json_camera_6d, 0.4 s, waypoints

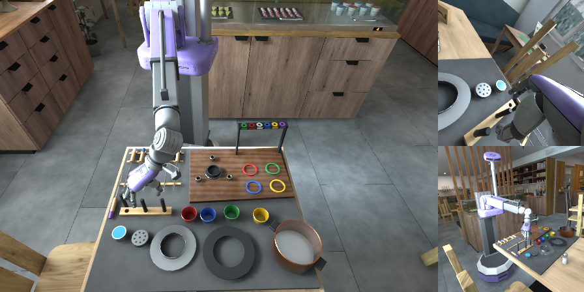R -241 170 806, -2 69 73, -88 33 -34, 66, tips 15 7 122, 24 88 123, 7 88 123, -8 31 78, -18 32 70. Base. Camera 841, 3 -69 -72
{"arm": {"position": [-0.241, 0.170, 0.806], "rotation": [0.469, 0.649, -0.600, -0.883, 0.328, -0.336], "gripper": 0.066, "thumb": [0.015, 0.007, 0.122], "index": [0.024, 0.088, 0.123], "middle": [0.007, 0.088, 0.123], "ring": [-0.008, 0.031, 0.078], "little": [-0.018, 0.032, 0.070]}, "base": [0.000, 0.000, 0.000]}

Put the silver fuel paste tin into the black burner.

{"arm": {"position": [-0.323, 0.246, 0.788], "rotation": [0.597, 0.589, -0.545, -0.802, 0.418, -0.426], "gripper": 0.066, "thumb": [0.015, 0.007, 0.122], "index": [0.024, 0.088, 0.123], "middle": [0.007, 0.089, 0.123], "ring": [-0.009, 0.031, 0.077], "little": [-0.018, 0.033, 0.070]}, "base": [0.000, 0.000, 0.000]}
